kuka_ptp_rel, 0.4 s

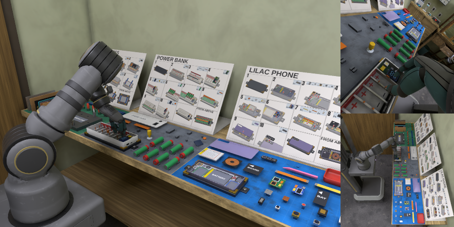R joints 22 47 70 106 -68 90 164, 439 128 51, 16 12 -98, -1 -99 -12, 15, tips 13 20 104, 13 58 105, 5 37 63. Torso joints 488. Base. Camera -184 -594 494, 74 57 -37, 60 -80 -2

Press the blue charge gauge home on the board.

PTP_REL {A1 -0.13, A2 0.31, A3 -0.67, A4 -0.19, A5 -0.40, A6 -0.45, A7 -0.17}
GRIP(15.6)
